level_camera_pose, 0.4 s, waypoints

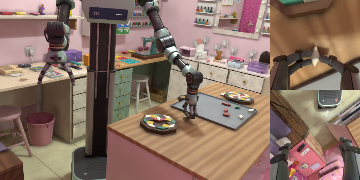R -328 388 1137, 0 100 0, 97 0 23, 126, tips 0 -75 146, 12 74 147, -12 74 147. L 351 609 1340, 0 100 1, -27 0 96, 16, tips 0 19 130, 12 -14 131, -12 -14 131. Base. Camera 629, 3 33 94, 100 -8 0
R418597534500600500597500523126t500500500i500500500m500500500 L588652585500600501473500596016t500500500i500500500m500500500 B500500500

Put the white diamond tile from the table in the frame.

L577642580500600500477500597001t500492496i500507497m500506497
